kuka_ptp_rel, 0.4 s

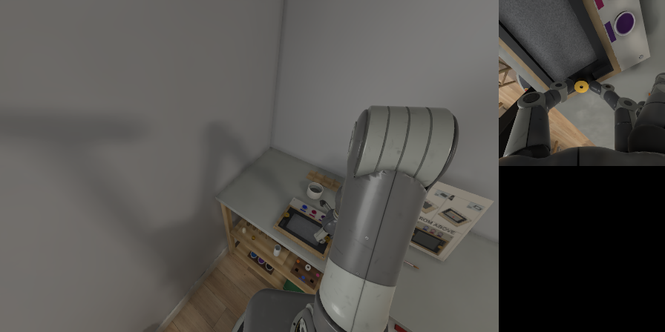R joints -3 23 -24 134 12 30 20, 418 -133 50, 1 -2 -100, 42 -91 2, 27, tips 0 -26 176, 30 125 157, 0 24 178, -30 120 161. Torso joints 733. Base. Camera 23 166 808, 73 9 -68, 12 -99 0

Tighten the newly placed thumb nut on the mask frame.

PTP_REL {A1 -3.31, A2 0.70, A3 -3.48, A4 -0.15, A5 2.55, A6 0.76, A7 9.71}
GRIP(17.9)
SET_thumb({thumb_x 0.0, thumb_y 5.1, thumb_z 0.1})
SET_middle({middle_x 0.0, middle_y -4.4, middle_z 0.2})
